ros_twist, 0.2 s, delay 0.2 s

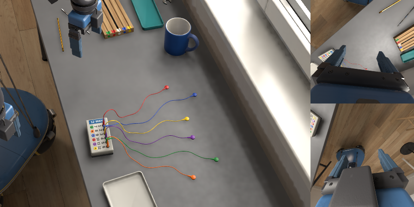R 514 -316 181, 0 0 -100, 0 -100 0, 94. L 500 93 159, 0 0 -100, 0 100 0, 94. Camera 1061 -761 1205, -22 57 -79, 90 44 6

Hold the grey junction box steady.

right_twist: {linear: {x: 0.016, y: 0.013, z: 0.010}, angular: {x: 0.00, y: 0.00, z: -0.04}}
right_gripper: {position: 0.089}
left_twist: {linear: {x: 0.003, y: -0.019, z: 0.000}, angular: {x: -0.09, y: -0.04, z: 0.09}}
left_gripper: {position: 0.094}
